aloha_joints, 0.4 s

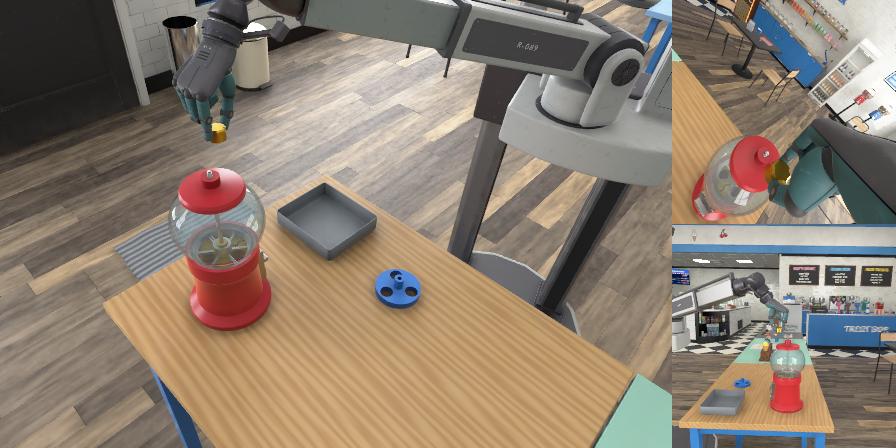R joints 48 103 242 27 -77 -47, 637 -507 392, 1 0 -100, 100 -2 1, 7, tips 15 27 121, 15 65 123, 7 33 70, -8 28 65, -17 31 56. Torso joints 692. Base. Camera 1153 -5 835, -65 -34 -68, -49 87 3
[0.830, 1.794, 0.242, 0.469, -1.336, -0.813, 0.07, 0.015, 0.027, 0.121, 0.015, 0.065, 0.123, 0.007, 0.033, 0.070, -0.008, 0.028, 0.065, -0.017, 0.031, 0.056, 0.692, 0.000, 0.000, 0.000]

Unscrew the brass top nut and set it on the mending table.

[0.905, 1.717, 0.182, 0.398, -1.203, -0.685, 0.00, 0.016, 0.039, 0.118, 0.017, 0.051, 0.120, 0.007, 0.033, 0.070, -0.008, 0.028, 0.063, -0.017, 0.031, 0.057, 0.692, 0.000, 0.000, 0.000]
